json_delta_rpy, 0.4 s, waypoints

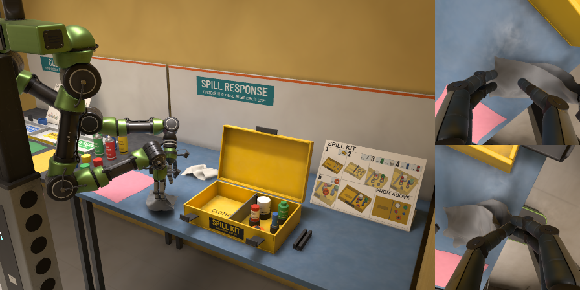R 342 -307 935, 0 0 -100, -89 -45 0, 0, tips 0 3 142, 12 13 146, -12 16 145. L 478 -248 943, 2 1 -100, -85 -53 -3, 34, tips 0 26 145, 12 -25 147, -12 -25 147. Base. Camera -720 -1280 1736, 78 51 -38, 54 -84 -1

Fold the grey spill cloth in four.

{"right": {"position": {"x": 0.0, "y": 0.4, "z": -47.2}, "thumb": {"thumb_x": 0.0, "thumb_y": 13.1, "thumb_z": -8.3}, "index": {"index_x": 0.0, "index_y": -14.3, "index_z": -6.1}, "middle": {"middle_x": 0.0, "middle_y": -11.6, "middle_z": -4.2}}, "left": {"position": {"x": 0.5, "y": -0.5, "z": -47.4}, "thumb": {"thumb_x": 0.0, "thumb_y": 0.1, "thumb_z": 0.0}, "index": {"index_x": 0.0, "index_y": -0.1, "index_z": -0.1}, "middle": {"middle_x": 0.0, "middle_y": 0.0, "middle_z": -0.1}}}
